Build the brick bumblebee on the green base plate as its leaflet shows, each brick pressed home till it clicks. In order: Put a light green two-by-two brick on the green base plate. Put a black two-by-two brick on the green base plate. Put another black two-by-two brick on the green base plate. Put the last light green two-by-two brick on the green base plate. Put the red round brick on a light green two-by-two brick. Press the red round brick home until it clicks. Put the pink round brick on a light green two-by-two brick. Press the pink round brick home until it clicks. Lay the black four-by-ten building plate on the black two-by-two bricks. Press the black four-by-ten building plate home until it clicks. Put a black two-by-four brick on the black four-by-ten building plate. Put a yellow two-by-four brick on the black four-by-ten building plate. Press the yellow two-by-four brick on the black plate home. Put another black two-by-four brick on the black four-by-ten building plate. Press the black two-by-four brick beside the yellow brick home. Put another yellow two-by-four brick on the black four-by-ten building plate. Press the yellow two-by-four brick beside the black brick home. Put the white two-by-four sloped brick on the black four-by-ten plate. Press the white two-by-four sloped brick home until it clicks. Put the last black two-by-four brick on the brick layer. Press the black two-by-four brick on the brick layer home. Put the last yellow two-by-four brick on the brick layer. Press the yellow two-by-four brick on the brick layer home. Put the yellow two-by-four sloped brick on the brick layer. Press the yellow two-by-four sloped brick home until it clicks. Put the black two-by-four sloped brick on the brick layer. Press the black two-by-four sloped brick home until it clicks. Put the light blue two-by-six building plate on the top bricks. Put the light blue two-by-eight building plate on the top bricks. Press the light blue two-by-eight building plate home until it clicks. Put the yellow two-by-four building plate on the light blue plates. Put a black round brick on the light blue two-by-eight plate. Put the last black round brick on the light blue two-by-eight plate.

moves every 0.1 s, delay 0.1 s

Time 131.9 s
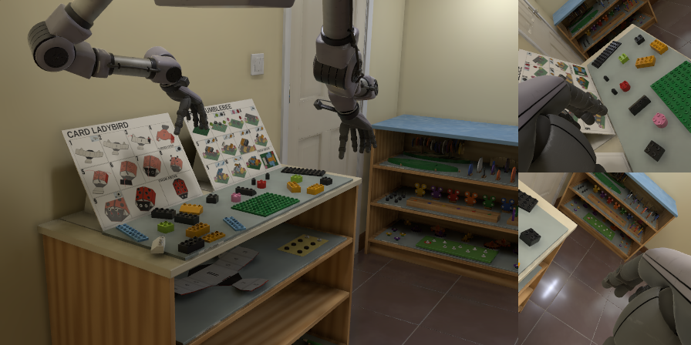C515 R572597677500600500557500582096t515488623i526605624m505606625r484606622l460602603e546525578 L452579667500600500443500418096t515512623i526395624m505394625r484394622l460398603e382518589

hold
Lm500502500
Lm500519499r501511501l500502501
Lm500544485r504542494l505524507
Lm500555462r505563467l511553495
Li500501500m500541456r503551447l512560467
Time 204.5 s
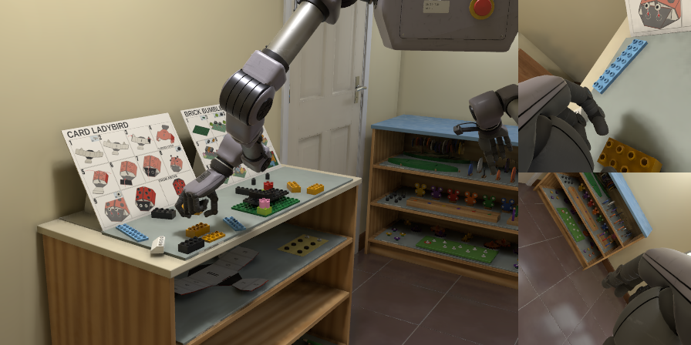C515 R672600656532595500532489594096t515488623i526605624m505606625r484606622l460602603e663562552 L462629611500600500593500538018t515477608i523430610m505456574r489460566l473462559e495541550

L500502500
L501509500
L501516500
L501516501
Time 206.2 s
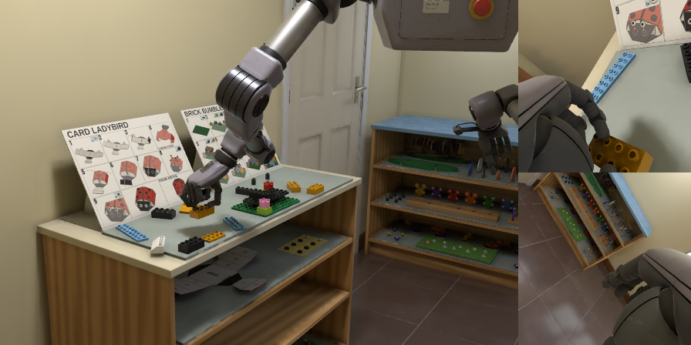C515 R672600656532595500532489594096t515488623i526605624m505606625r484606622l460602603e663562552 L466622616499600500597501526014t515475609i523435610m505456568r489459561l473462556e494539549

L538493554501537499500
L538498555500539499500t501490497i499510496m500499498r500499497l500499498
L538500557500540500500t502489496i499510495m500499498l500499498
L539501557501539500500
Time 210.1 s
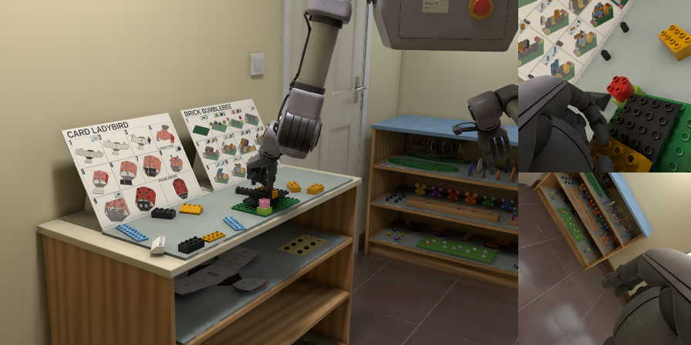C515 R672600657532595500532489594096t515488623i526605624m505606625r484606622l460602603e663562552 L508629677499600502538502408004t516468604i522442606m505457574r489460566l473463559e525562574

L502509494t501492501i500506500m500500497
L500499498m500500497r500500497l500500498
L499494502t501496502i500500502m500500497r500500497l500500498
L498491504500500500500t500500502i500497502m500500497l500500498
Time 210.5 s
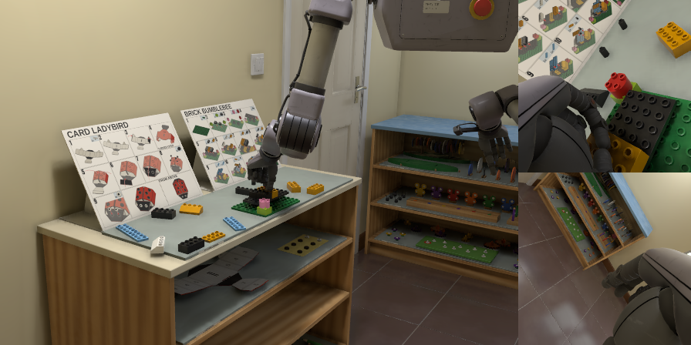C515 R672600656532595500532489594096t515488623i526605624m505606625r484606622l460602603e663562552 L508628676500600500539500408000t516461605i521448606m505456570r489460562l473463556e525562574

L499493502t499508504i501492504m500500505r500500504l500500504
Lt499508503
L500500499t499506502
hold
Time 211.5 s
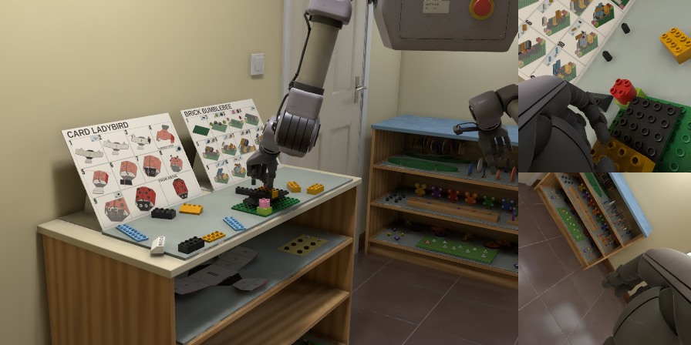C515 R672600656532595500532489594096t515488623i526605624m505606625r484606622l460602603e663562552 L508626677500600500539500408006t515469609i522439610m505456574r489460566l473463560e524562574

L500494500
L494496498500499500500t500504500i500496500
L487499495500498500500t500507501i501493500
L473500489500497500500t500508501i501492500
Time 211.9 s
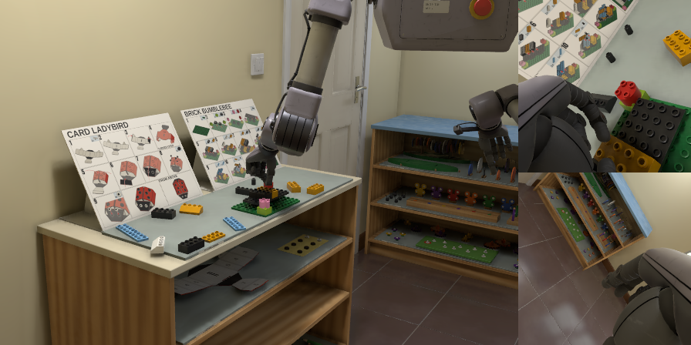C515 R672600656532595500532489594096t515488623i526605624m505606625r484606622l460602603e663562552 L506624676500600500540500408008t515470609i522437610m505456574r489460566l473463560e523562574

L460500483500495500500t500506500
L450500478500494500500t500503499
L447500477500493500500
L446500477500493500500
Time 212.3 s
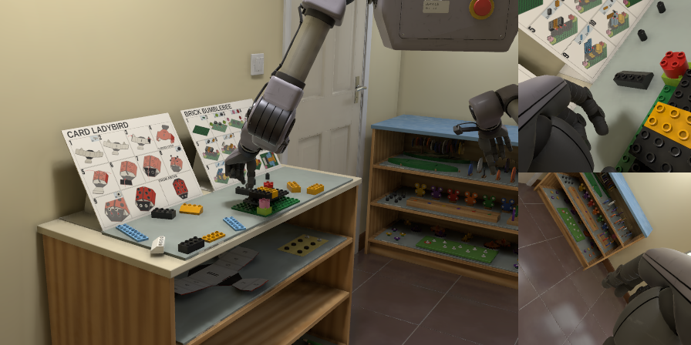C515 R672600656532595500532489594096t515488623i526605624m505606625r484606622l460602603e663562552 L489624669500600500546500411019t515477609i523430610m505456574r489460566l473463560e509556569

L446500477500493500500
L445500477500493500500
L446500477500493500500
L446501477500493501500
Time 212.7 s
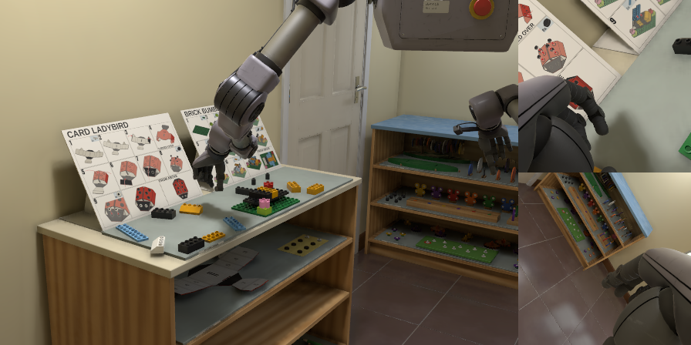C515 R672600656532595500532489594096t515488623i526605624m505606625r484606622l460602603e663562552 L466624659500600500555500417019t515477608i523430610m505456574r489460566l473463560e492544565

L446502477500493501500
L448504478500493500500
L449506478500493500500
L460509482500495500500
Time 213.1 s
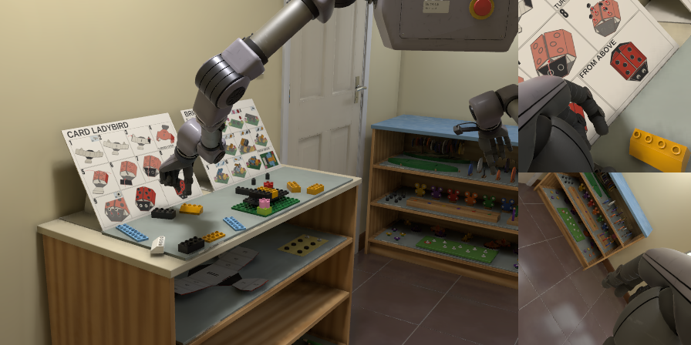C515 R672600656532595500532489594096t515488623i526605624m505606625r484606622l460602603e663562552 L443625650500600500563500423019t515477608i523430610m505456574r489460566l473463560e482534565

L474510489500497501500
L487509495500498501500
L495507498
hold
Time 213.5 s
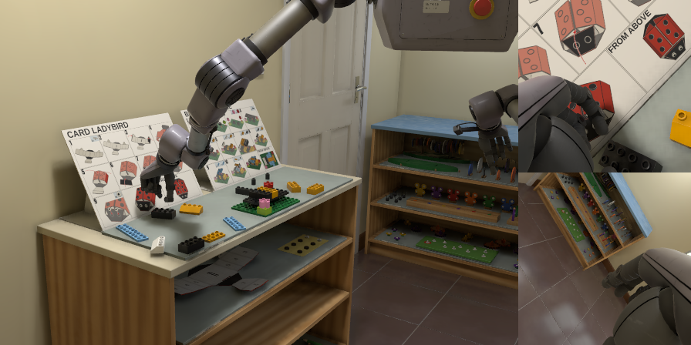C515 R672600656532595500532489594096t515488623i526605624m505606625r484606622l460602603e663562552 L433629646500600501567500425019t515477608i523430610m505456574r489460566l473463560e481535567

hold
hold
L500510501
L501518501
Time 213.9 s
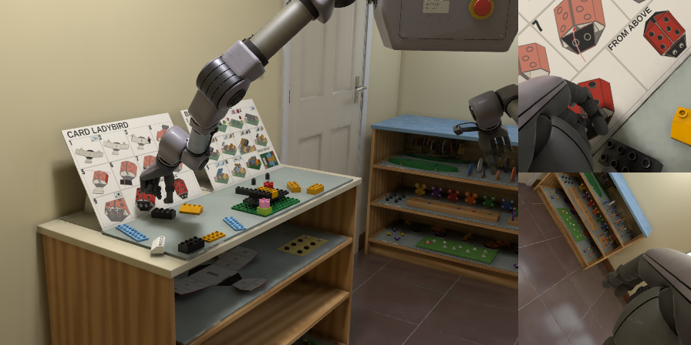C515 R672600656532595500532489594096t515488623i526605624m505606625r484606622l460602603e663562552 L433629645500600500567500425019t515477608i523430610m505456574r489460566l473463560e482536568

L502518501
L501511500t500498500i500502500
L499505499499500500500t500495500i499505500
L499503500
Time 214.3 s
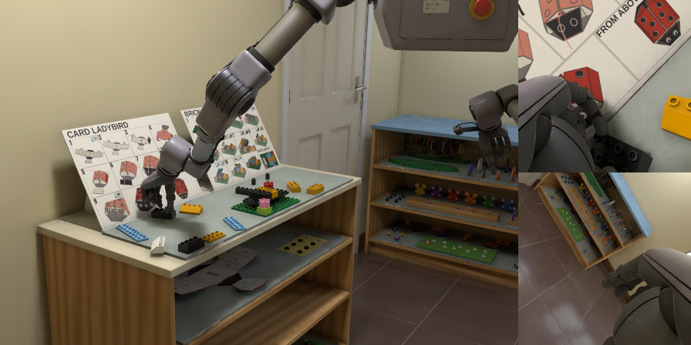C515 R672600656532595500532489594096t515488623i526605624m505606625r484606622l460602603e663562552 L433636646500600500567500425017t515476608i523431610m505456574r489460566l473463560e486541571

Li499505500
Lt501500499i500502499
Lt501495498i499505497m500500498r500500498l500499498
L501499499m500500497r500500497l500500497
L502489500t501495498i500504498m500500497
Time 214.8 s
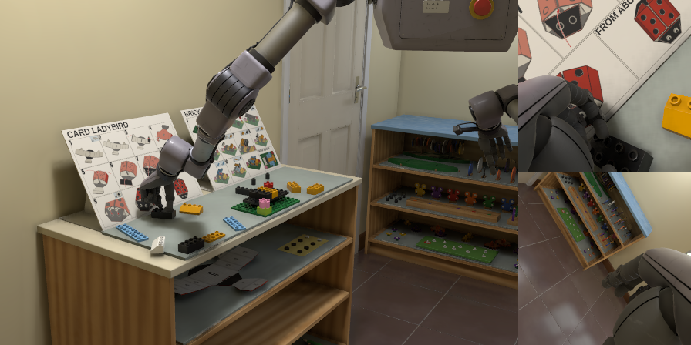C515 R672600656532595500532489594096t515488623i526605624m505606625r484606622l460602603e663562552 L433636646500600500567500425015t515475608i523435609m505456574r489460565l473462559e487542572

L505477503500501500500t501493498i500506498m500500497r500500497l500500498
L516467509500503500500i499507498m500500497r500500497l500500498
L530464515500505500500t501492498m500500497l500500498
L544472520500506500500t501491497i499509497m500500497r500499498l500499498
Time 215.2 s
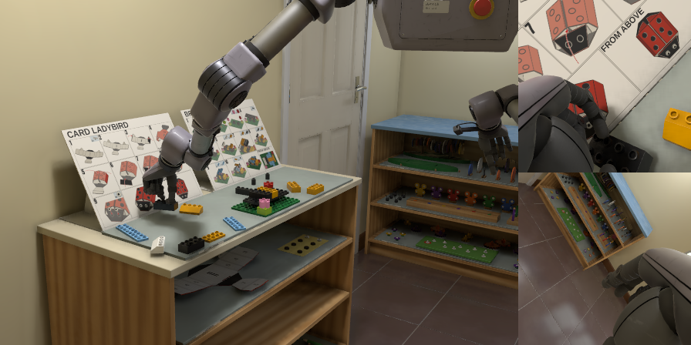C515 R672600656532595500532489594096t515488623i526605624m505606625r484606622l460602603e663562552 L436628647500600500565500424014t515475608i523434610m505456570r489460561l473462556e482535567

L550484524500506499500
L554493526500507499500t502489496i499510495m500500497r500499498l500499498
L554498526500508499500
L554500526500508499500t502488495i499512494m500500497r500499498l500499498
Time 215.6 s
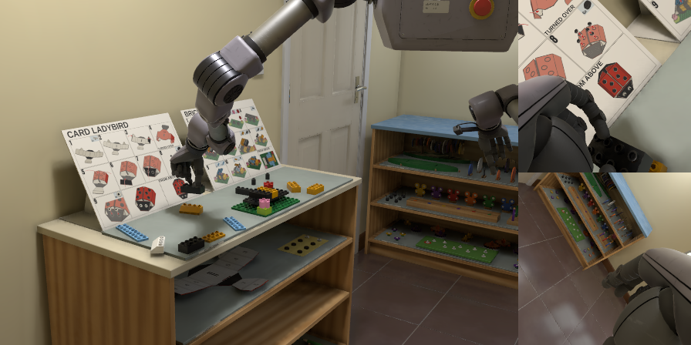C515 R672600656532595500532489594096t515488623i526605624m505606625r484606622l460602603e663562552 L456619657500600500558500419014t514475609i523435610m505456567r488459559l473461554e482534564

L554500527500507500500
L554500527500507500500
L553501526500507499500m500499499r500499498l500499499
L553500526500507499500
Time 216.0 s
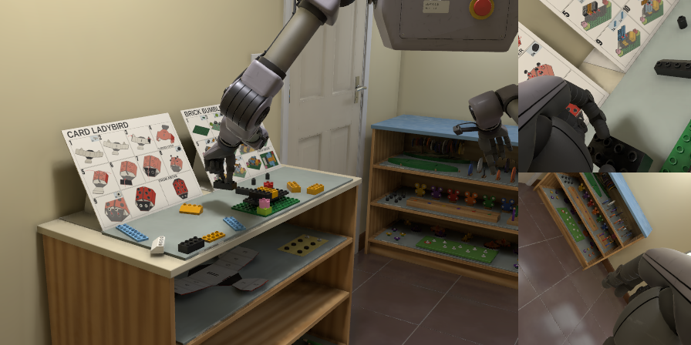C515 R672600656532595500532489594096t515488623i526605624m505606625r484606622l460602603e663562552 L479619668500600500549500413014t514475608i523435610m505456564r488458557l472460552e497549568

L552500526500507499500
L551500525500507499500
L547500523500507500500
L537501517500505500500
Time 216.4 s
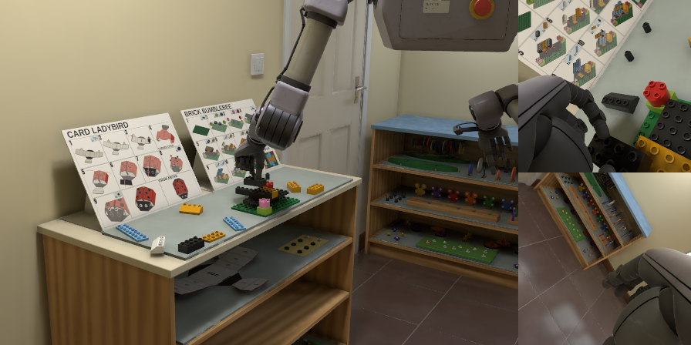C515 R672600656532595500532489594096t515488623i526605624m505606625r484606622l460602603e663562552 L501620678501600499540499408015t514475608i523435610m505455563r488457556l472460551e516560575

L523504511500503500500
L510507505
L503507501t503487495
L500505500
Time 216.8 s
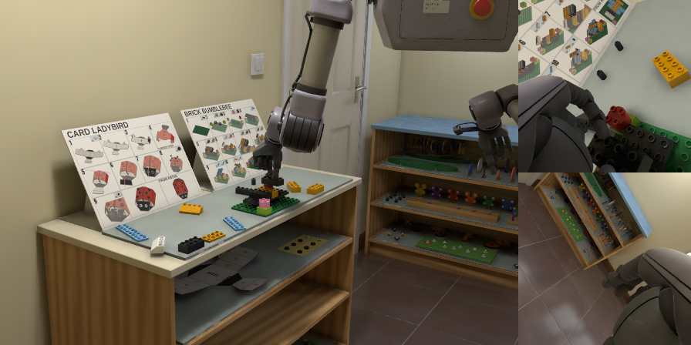C515 R672600656532595500532489594096t515488623i526605624m505606625r484606622l460602603e663562552 L513621684500600499535499406015t514475608i523435610m505455563r488457556l472460551e527563580

hold
hold
hold
L500507499502500500500
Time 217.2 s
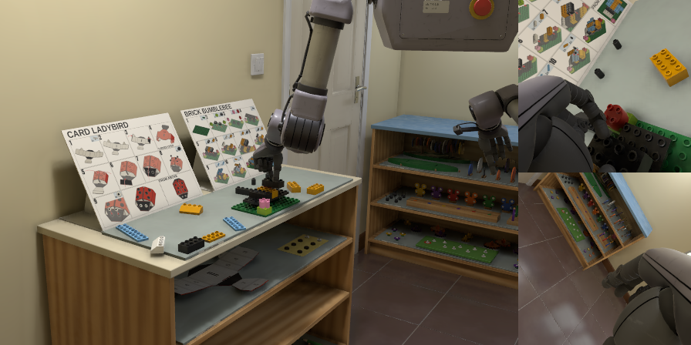C515 R672600656532595500532489594096t515488623i526605624m505606625r484606622l460602603e663562552 L513622684501600499535499406015t514475609i523435610m505455563r488457556l472460551e527563580

L500513499503500500500
L499512498
L499507498501500501500
L499506498501500501500
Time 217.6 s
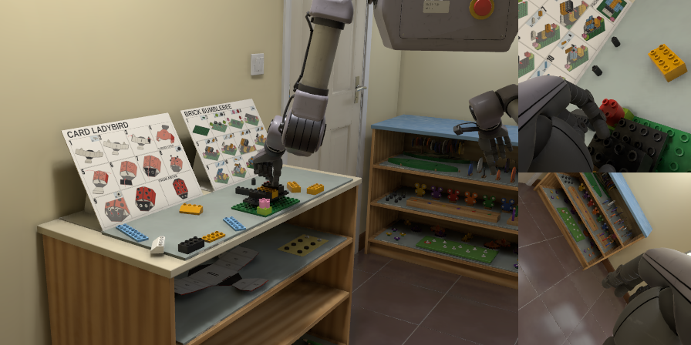C515 R672600656532595500532489594096t515488623i526605624m505606625r484606622l460602603e663562552 L512626683500600502535502406015t514475609i523435610m505455563r488457556l472460551e528563580

L501508498
Lt504488496
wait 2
L500503499t502494498i500506497
L500501499t499500500i500501500
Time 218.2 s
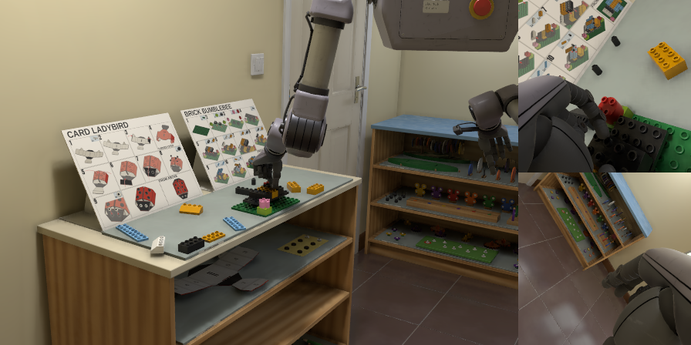C515 R672600656532595500532489594096t515488623i526605624m505606625r484606622l460602603e663562552 L512627683500600503535503406015t514475608i523434610m505455563r488457556l472460551e528563579

L500497500t500501500i500499500
L500493500t501498500i500502499m500501511r500503510l501503508
L500493500498498500500t502494498i500506497m500501509r500503509l501503507
L500497500497496500500t502489497i499510496m500500504r500501504l500501503
L501500501498496500500t500500501i500500501m500500503r500500503l500500503
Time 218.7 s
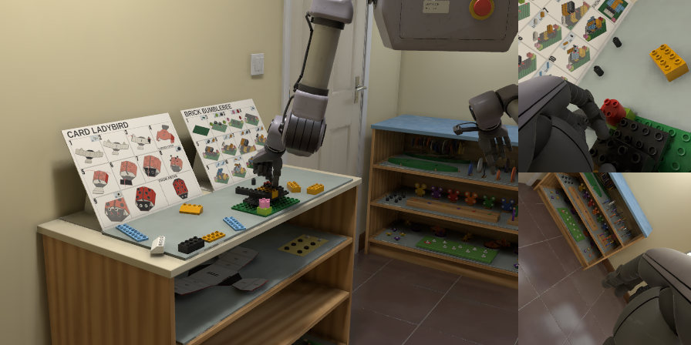C515 R672600656532595500532489594096t515488623i526605624m505606625r484606622l460602603e663562552 L512625683500600502536502407011t515473608i522436609m505457571r489460563l473463557e528563579

L501504500t500500502i500499502m500500503
L500509499
L500513498t501498499i500504499m500499500r500500501l500500499
L502517495t501493498i500508497m500500497r500500497l500500497
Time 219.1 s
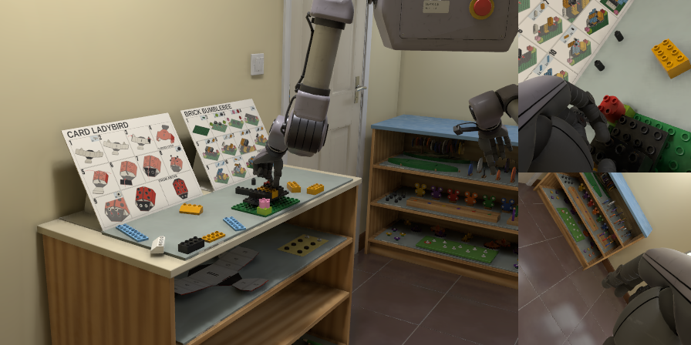C515 R672600656532595500532489594096t515488623i526605624m505606625r484606622l460602603e663562552 L513627683500600500539500408007t516470608i522439609m505456574r489460566l473463560e529564581

L503523492t501493498i500508497
L503521490t500495500i500504500m500500497l500500497
L502516492t500499503i500499502m500500497r500500497
L500507496498500500500t499502505i500496505m500500497l500500498
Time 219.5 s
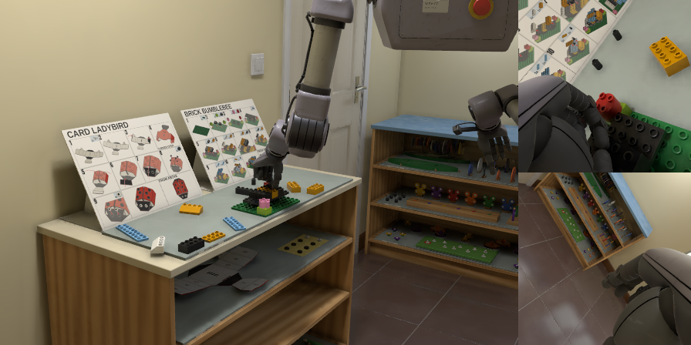C515 R672600657532595500532489594096t515488623i526605624m505606625r484606622l460602603e663562552 L513629683500600502539502408000t517463602i521448603m505456571r489460563l473463556e530564580

L499498499t499503505i500495505m500500497r500500497l500500498
L499493500i500494505m500500497r500499497l500499498
L498491501t499503503r500499498
L499493502t499502502i500497502m500500507r500501506l500501505
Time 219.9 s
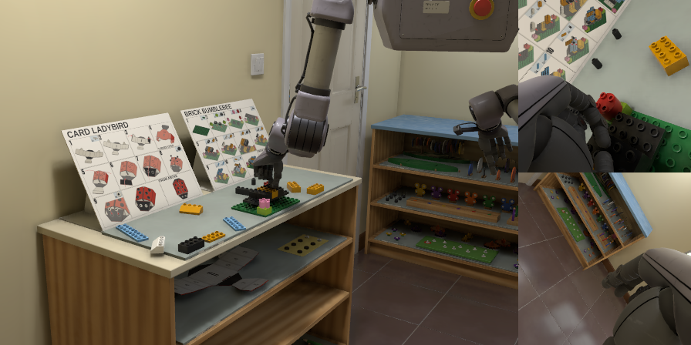C515 R672600656532595500532489594096t515488623i526605624m505606625r484606622l460602603e663562552 L513628683500600500539500408000t516465606i522444608m505456567r489460559l473462554e529564581

Lt500503501i500497501m500501508r500501506l500501505
Lm500500506r500501506l500501505
Li500498500m500500502
Lr500500502l500500501
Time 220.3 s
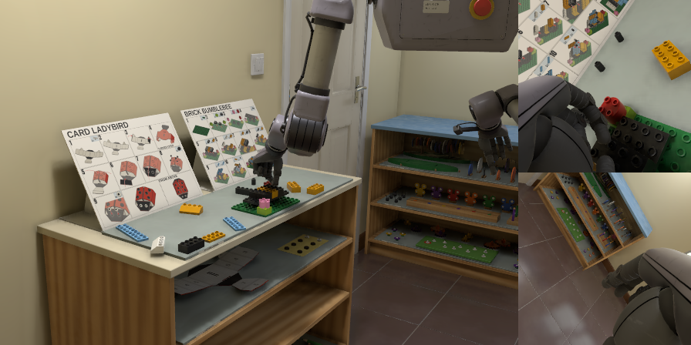C515 R672600656532595500532489594096t515488623i526605624m505606625r484606622l460602603e663562552 L512626683500600500539500408004t515468608i522440610m505457574r489460564l473463558e529564581

R500500500
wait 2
L500498500
L500496500
L500494500
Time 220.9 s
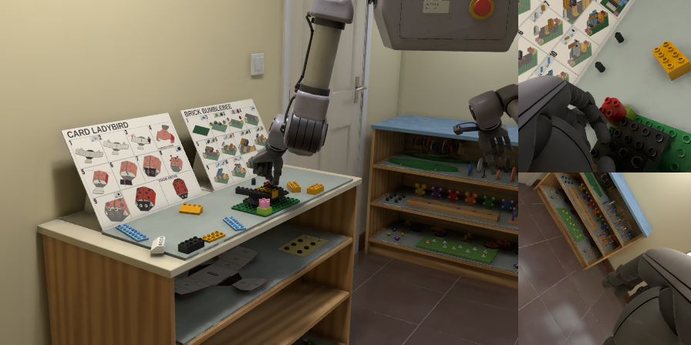C515 R672600656532595500532489594096t515488623i526605624m505606625r484606622l460602603e663562552 L513625683500600500539500408005t516468608i522439609m505457574r489460566l473463559e529564581

L502495502t500502500i500497500
L508497507t500506500i501494500
L518499515500501500500t500509501i501492500
L531500527
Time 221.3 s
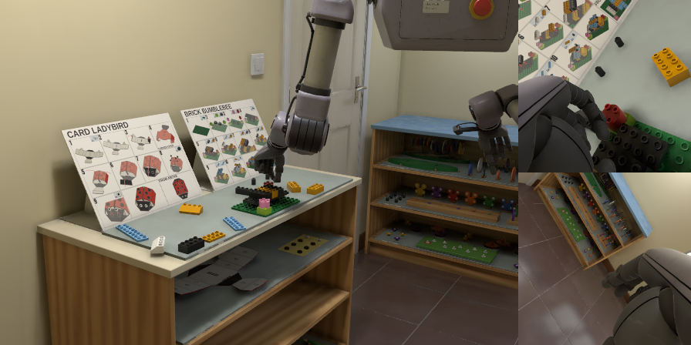C515 R672600656532595500532489594096t515488623i526605624m505606625r484606622l460602603e663562552 L515624685500600500539500408011t515472608i523435609m505457574r489460566l473463559e530564581

L542501536500501500500
L548501542500502500500t500501500
L548503542500502500500i500499500
L547505541500502500500
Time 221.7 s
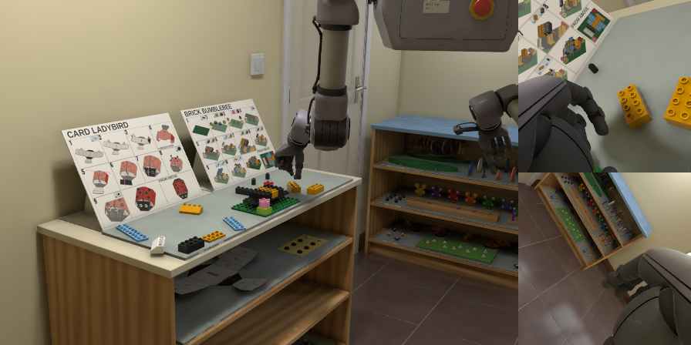C515 R672600656532595500532489594096t515488623i526605624m505606625r484606622l460602603e663562552 L532624700500600500537500407018t515477609i523431609m505457574r489460566l473463559e544564595

L543507536
L532509527501501500500
L519509516
L507508506
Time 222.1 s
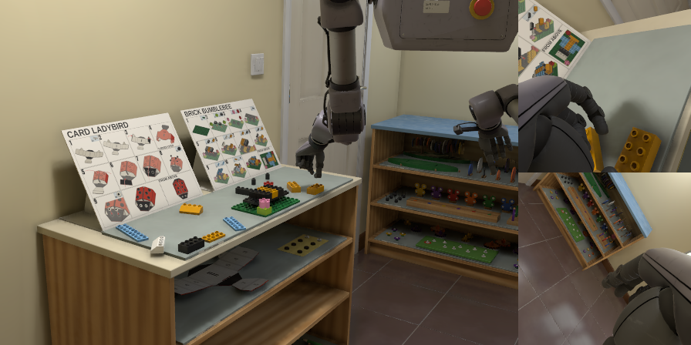C515 R672600657532595500532489594096t515488623i526605624m505606625r484606622l460602603e663562552 L548627714500600500535500406019t515477609i523430610m505457574r489460566l473463559e557559611

L502505502
hold
hold
hold
L499510499
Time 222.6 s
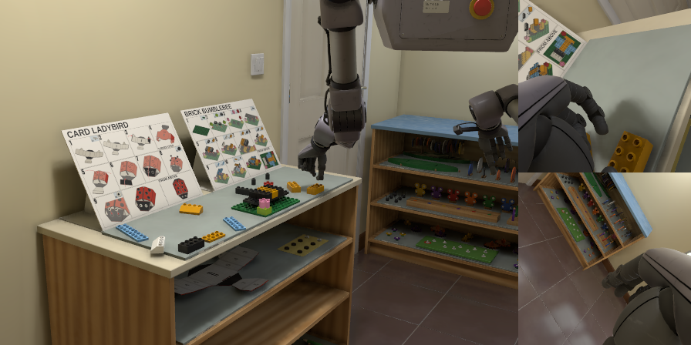C515 R672600656532595500532489594096t515488623i526605624m505606625r484606622l460602603e663562552 L550629715500600500535500406019t515477609i523430610m505457574r489460566l473463559e558558614

L499518499
L499517499
L499510501500501499500t500498500i500502500
L499506501t500495500i500505500
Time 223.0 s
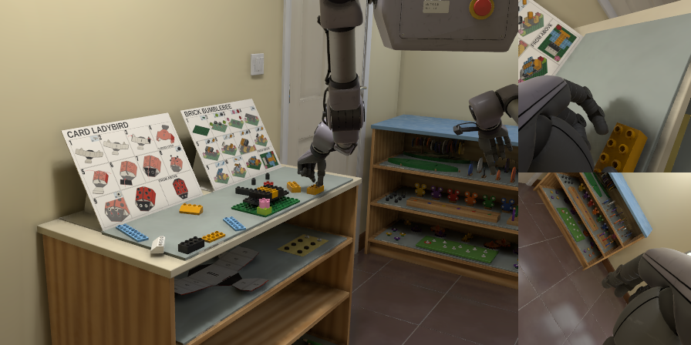C515 R672600656532595500532489594096t515488623i526605624m505606625r484606622l460602603e663562552 L549635714500600500535500406019t515477609i523430610m505457574r489460566l473463559e557558616

L500503500500500500500
Li500505500
Lt500501499i500502499
Lt501497498i500506497m500500498r500499498l500499499
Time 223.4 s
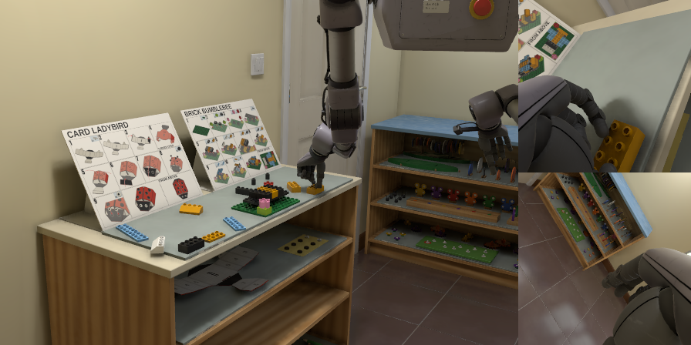C515 R672600656532595500532489594096t515488623i526605624m505606625r484606622l460602603e663562552 L549636715500600500534500406014t515474609i523433610m505457574r489460566l473463559e556557617

Lt501492496i499509495m500500497r500500497l500500497
L500497500t501490496i499509496m500500497r500500497
L499492499500499500500t501488496i499510496m500500497r500500497l500500498
L495486496500494500500t502488496m500500497r500500497l500500498
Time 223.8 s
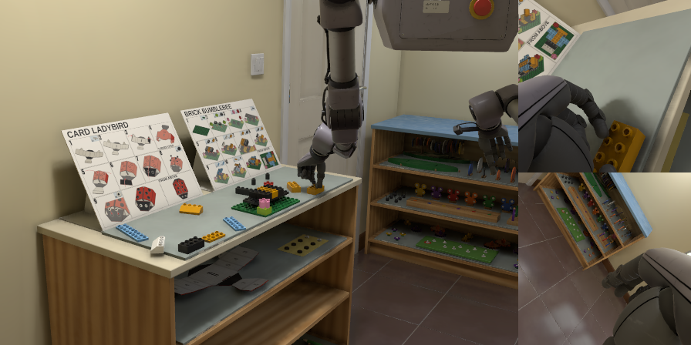C515 R672600656532595500532489594096t515488623i526605624m505606625r484606622l460602603e663562552 L549636715500600500534500406014t515475608i523434609m505457571r489460564l473463557e556558616

L490483492500486500500m500500497r500500497l500500498
L482481485500473500500i499511495m500500497r500500497l500500498
L474481478499462500500
L470481474499456500500m500500497r500499497l500499498
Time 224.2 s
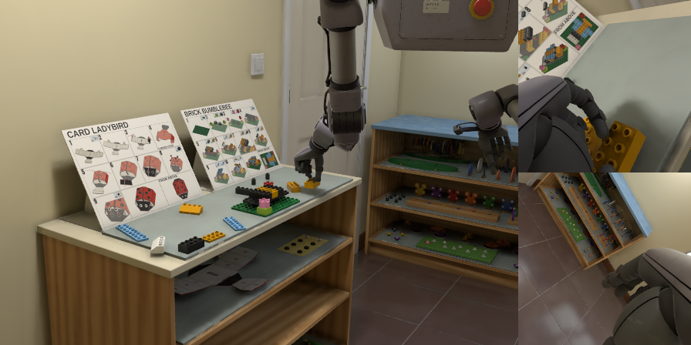C515 R672600656532595500532489594096t515488623i526605624m505606625r484606622l460602603e663562552 L545629711501600500553500415014t514474608i523434610m505457568r489460560l473463555e557559612

L469482474500454500500
L468484474500452500500
L467486473499451500500m500499498r500499499l500499498
L468492474499454500500
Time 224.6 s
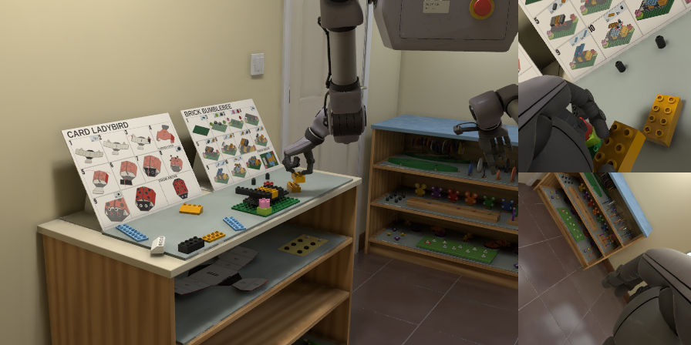C515 R672600656532595500532489594096t515488623i526605624m505606625r484606622l460602603e663562552 L532622700502600501594499467014t514475609i523434610m505457565r488459557l473462553e556560610

L470498476499457501500
L478504481499468501500t503489496m500499499r500499499l500499499
L486507488499478500500
L493507494499489500500
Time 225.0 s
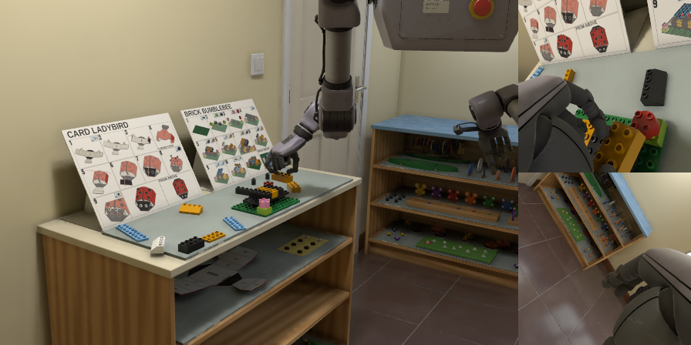C515 R672600656532595500532489594096t515488623i526605624m505606625r484606622l460602603e663562552 L520620690501600502597499526015t514475609i523434610m505455563r488458556l472461551e551559615

L497504499
hold
hold
hold
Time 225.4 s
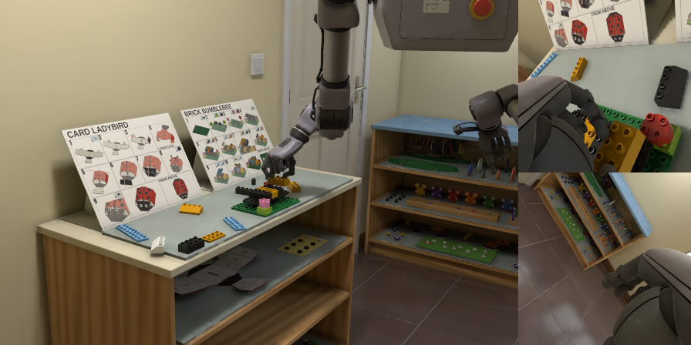C515 R672600656532595500532489594096t515488623i526605624m505606625r484606622l460602603e663562552 L518622689501600501594499535015t515475609i523434610m505455563r488457556l472460550e550558617

L501501500499501500500
L501503499499501501500
L501508499
L500512500
L499509500
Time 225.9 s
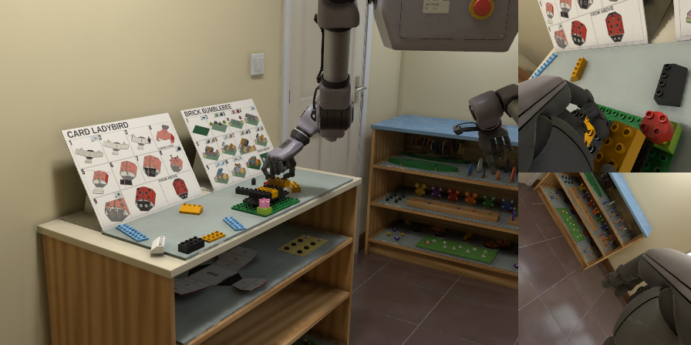C515 R672600656532595500532489594096t515488623i526605624m505606625r484606622l460602603e663562552 L519624688500600500594500534015t515475609i523434610m505455563r488457556l472460550e550558618

L498505500
L498506499
L500507499
L500505499
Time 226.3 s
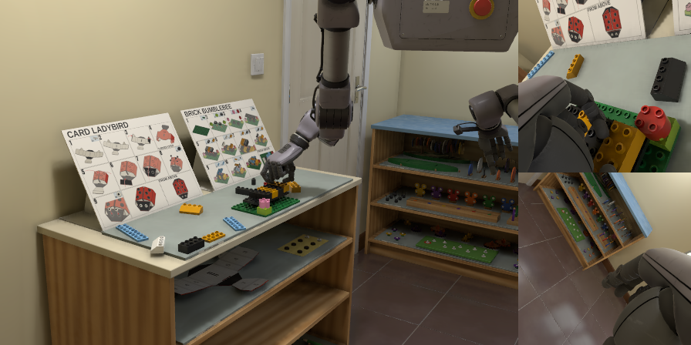C515 R672600656532595500532489594096t515488623i526605624m505606625r484606622l460602603e663562552 L518627688500600500594500534015t515475609i523435609m505455563r488457556l472460550e550557618

hold
L501504498
hold
Lt502491497i499508497
L500503499t501497499i500503499
L500501499t500501500i500499500
L500497499
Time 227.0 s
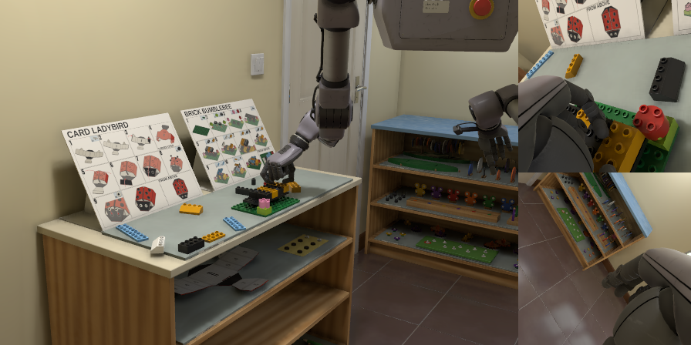C515 R672600656532595500532489594096t515488623i526605624m505606625r484606622l460602603e663562552 L518628688500600500594500534015t515475608i523434609m505455563r488457556l472460550e550557619

L500493499t501498500i500501500m500502511r500503510l501502509
L500493500500497500500t501494499i500504499m500502510r500502509l501502508
L500496502500495500500t501493498i500505498m500501506r500501505l500501504
L499500502500496500500t500500501i500500501m500499504r500500503l500500503
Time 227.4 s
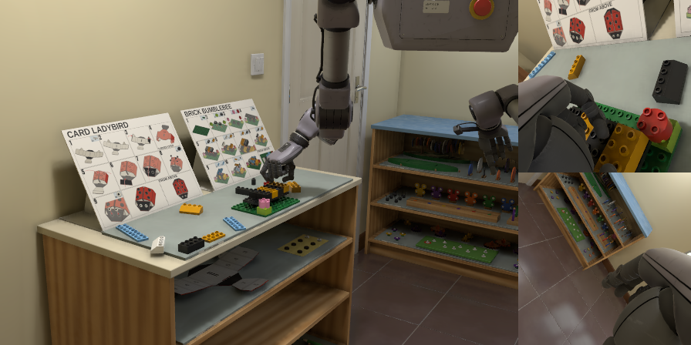C515 R672600656532595500532489594096t515488623i526605624m505606625r484606622l460602603e663562552 L518626688500600500594500535012t515473608i523435609m505457571r489460563l473462557e550557618

L499503500t500499501i500502502l500500502
L500509498t500499501m500500502
L502514497t500500499i500501499
L503517496t500495498i499505497m500500498r500500498l500500498
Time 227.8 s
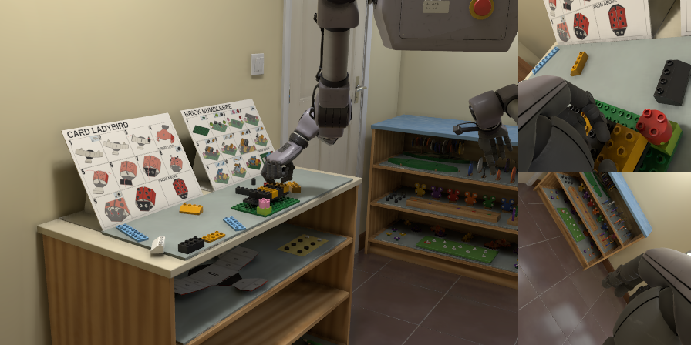C515 R672600656532595500532489594096t515488623i526605624m505606625r484606622l460602603e663562552 L518627688500600500592500539008t516470608i522439610m505456574r489460566l473462560e550557620

L505522493t501492498i499508497m500500497r500500497
L505520493t501490499i499509499m500500497l500500497
L504517492m500500497r500500497
L500507494498500499500i500501502m500500497r500500497l500500498
